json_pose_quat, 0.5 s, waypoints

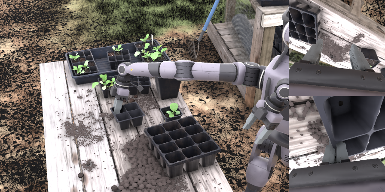R 349 -771 42, 40 -5 -92, 59 78 22, 8. L 438 -89 251, 24 -35 -91, 53 83 -18, 66. Camera 1716 275 1289, -69 -45 -56, -53 85 -2
{"right": {"position": [0.349, -0.771, 0.042], "rotation": [0.198, 0.331, 0.921, 0.047], "gripper": 0.008}, "left": {"position": [0.438, -0.089, 0.251], "rotation": [0.164, 0.257, 0.942, -0.141], "gripper": 0.066}}

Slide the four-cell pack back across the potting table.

{"right": {"position": [0.350, -0.770, 0.038], "gripper": 0.000}, "left": {"rotation": [0.164, 0.255, 0.942, -0.146]}}
